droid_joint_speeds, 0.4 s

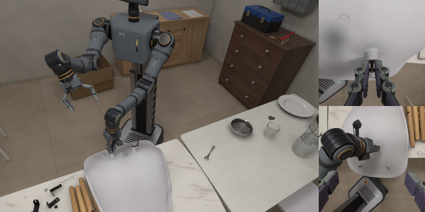R joints 66 -16 60 22 -115 166, 630 25 432, 5 47 -88, 65 -69 -33, 106. L joints 39 -8 64 -4 -94 -121, 635 135 158, 15 -6 -99, 81 -57 15, 9. Torso joints 780. Camera 1198 553 1091, -71 -22 -67, -35 94 6

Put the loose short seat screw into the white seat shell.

[0.00, 0.00, 0.01, 0.00, 0.00, 0.00, 0.00, 0.20, -0.05, -0.34, -0.16, -0.05, -0.18, 0.94, 0.000]
